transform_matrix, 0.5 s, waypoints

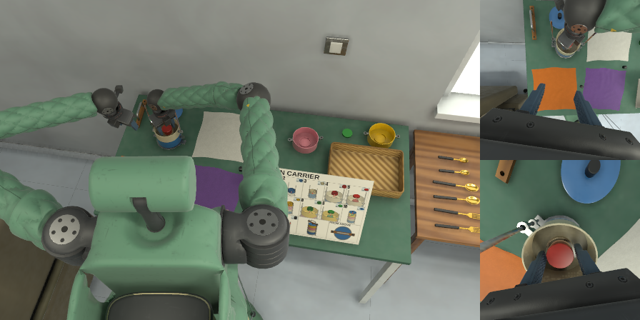R 806 191 83, 0 1 -100, 64 -77 0, 54. L 642 272 348, 23 -9 -97, -38 -93 0, 56. Base. Camera -306 -233 1672, 51 5 -86, 2 -100 -5
right matrix: 0.772 0.636 0.003 0.806 0.636 -0.772 0.006 0.191 0.006 -0.003 -1.000 0.083; gripper: 0.054
left matrix: 0.898 -0.377 0.227 0.642 -0.366 -0.926 -0.091 0.272 0.245 -0.001 -0.970 0.348; gripper: 0.056
base: 0.000 0.000 0.000

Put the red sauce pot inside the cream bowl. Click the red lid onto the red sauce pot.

right matrix: 0.771 0.636 0.000 0.806 0.636 -0.771 0.002 0.191 0.001 -0.002 -1.000 0.082; gripper: 0.048
left matrix: 0.898 -0.377 0.227 0.641 -0.366 -0.926 -0.091 0.272 0.245 -0.001 -0.970 0.348
